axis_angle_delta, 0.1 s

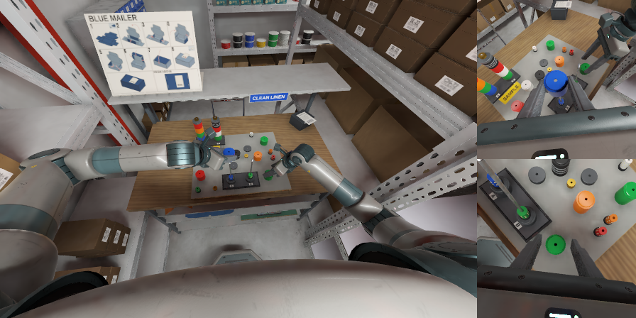R 557 -211 76, 31 28 -91, 67 -74 0, 66. L 539 -1 265, 50 -49 -71, -70 -71 0, 49. Base. Head -5 54. Camera 129 -7 798, 58 -5 -81, -9 -100 0

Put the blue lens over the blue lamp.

right position: -0.1 0.0 -0.4
left position: 0.0 0.1 -0.7; gripper: 4.3
base: 0.0 0.0 0.0
